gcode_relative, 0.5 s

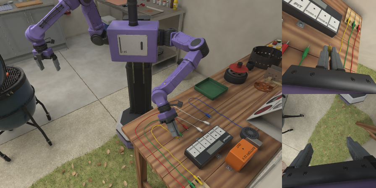R 391 -465 1097, 0 0 -100, 0 100 0, 94. L 664 287 914, 59 44 -68, 77 -57 30, 11. Base. Camera 1211 201 1644, -75 -11 -65, -12 99 -3

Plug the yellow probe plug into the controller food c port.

T2 G91 G1 X15.6 Y19.7 Z19.1 A-30.1 B-3.2 C21.0 S0.4
